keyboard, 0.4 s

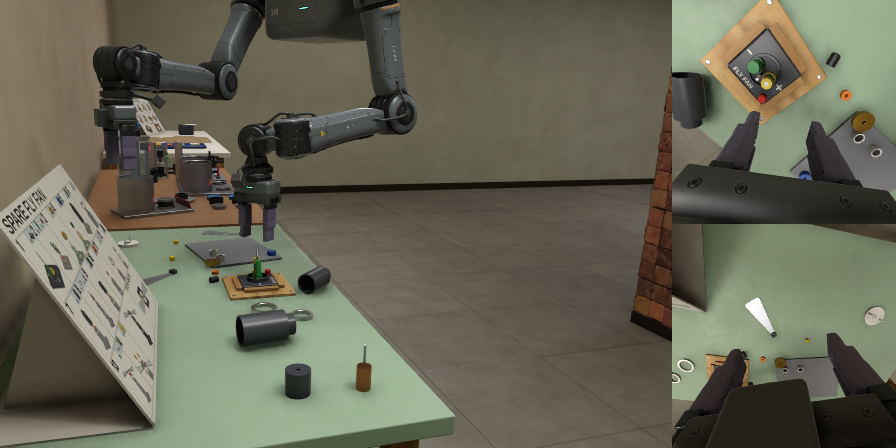R -465 178 1281, 0 100 0, -61 0 79, 94. L -167 329 1280, -1 100 0, -86 0 51, 54. Base. Camera 438, 1 23 97, 100 -3 0

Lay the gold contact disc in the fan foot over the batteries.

L> a70 f23 w50 e7
